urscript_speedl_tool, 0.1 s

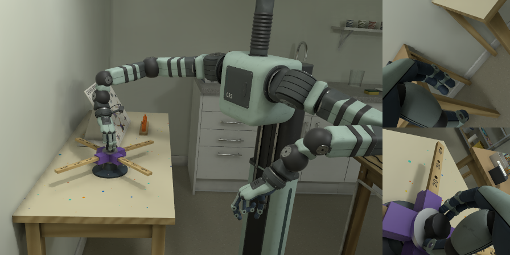R -284 514 1259, 0 100 -1, 43 -1 -90, 39, tips 13 14 105, 20 65 105, 5 65 105, -9 34 55. L 190 503 810, 2 100 0, 100 -2 4, 34, tips 12 -16 104, 20 -63 106, 5 -63 105, -8 -34 56. Base. Camera 620, 2 31 95, 100 -7 0

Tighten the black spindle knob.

speedl(in_tool([0.001, 0.001, 0.006, 0.00, 0.01, 0.17]), a=5) # right
rq_move(159) # right
set_thumb([0.000, 0.000, 0.000]) # right
set_index([0.000, 0.000, 0.000]) # right
set_middle([0.000, 0.000, 0.000]) # right
set_ring([0.000, 0.000, 0.000]) # right
speedl(in_tool([0.000, 0.000, 0.000, 0.00, 0.00, 0.00]), a=5) # left
rq_move(144) # left
set_thumb([0.000, 0.000, 0.000]) # left
set_index([0.000, 0.000, 0.000]) # left
set_middle([0.000, 0.000, 0.000]) # left
set_ring([0.000, 0.000, 0.000]) # left
set_base([0.000, 0.000, 0.00])
